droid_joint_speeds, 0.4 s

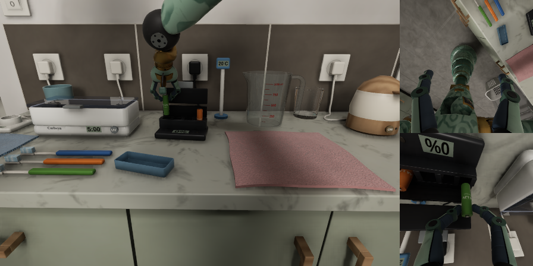R joints -60 134 33 80 76 -43 -9, 531 -368 92, 47 -33 -82, 59 81 1, 10, tips 0 -10 97, 0 11 97. L joints 138 10 -100 79 -48 97 -22, 357 -31 352, 0 0 -100, 0 -100 0, 83, tips 0 50 96, 0 -49 97. Torso joints 368. Camera 101 -66 196, 67 -65 -35, -70 -72 0

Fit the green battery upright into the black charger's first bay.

[-0.18, 0.05, -0.01, -0.07, -0.11, 0.12, 0.15, 1.00, 0.000, 0.000, 0.000, 0.000, 0.000, 0.000, 0.00, 0.00, 0.00, 0.00, 0.00, 0.00, 0.00, 0.00, 0.000, 0.000, 0.000, 0.000, 0.000, 0.000, 0.000]
